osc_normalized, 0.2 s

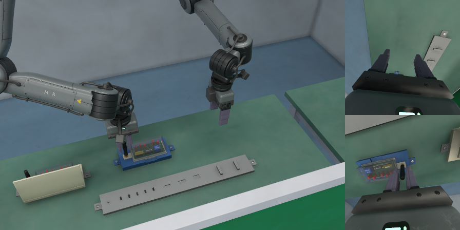R 219 -74 73, 0 0 -100, -3 -100 0, 21. L 220 255 117, 0 0 -100, 100 0 0, 67. Base. Camera 999 -158 969, -68 22 -70, 31 95 -1

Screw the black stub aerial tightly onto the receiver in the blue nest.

[0.003, 0.001, 0.002, -0.001, -0.003, 0.369, 0.81, 0.000, 0.000, 0.000, 0.000, 0.000, 0.000, -0.42, 0.000, 0.000, 0.000]
